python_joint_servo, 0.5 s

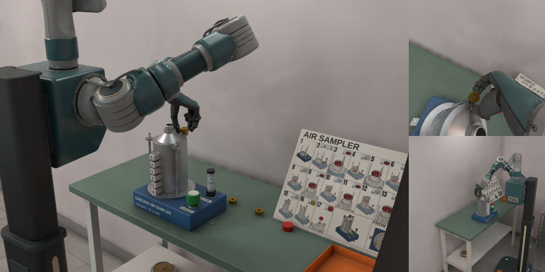R joints 116 27 -120 123 -115 80 -60, 483 -47 258, 0 0 -100, 93 -36 1, 30, tips 15 24 125, 23 69 126, 6 69 126, -10 40 66, -22 39 60. Torso joints 724. Base. Camera -692 -896 772, 78 51 -35, 55 -84 -1
arm.servo_j([2.028, 0.479, -2.095, 2.152, -2.000, 1.388, -1.050])
arm.gripper.move(0.030)
arm.move_thumb(0.015, 0.024, 0.125)
arm.move_index(0.023, 0.069, 0.126)
arm.move_middle(0.006, 0.069, 0.126)
arm.move_ring(-0.010, 0.040, 0.066)
arm.move_little(-0.022, 0.039, 0.060)
torso.move(0.724)
base.move(0.000, 0.000, 0.000)

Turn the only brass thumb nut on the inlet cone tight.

arm.servo_j([2.028, 0.484, -2.095, 2.157, -2.010, 1.385, -1.046])
arm.gripper.move(0.005)
arm.move_thumb(0.017, 0.052, 0.116)
arm.move_index(0.022, 0.054, 0.121)
arm.move_middle(0.006, 0.054, 0.120)
arm.move_ring(-0.010, 0.040, 0.063)
arm.move_little(-0.021, 0.039, 0.057)
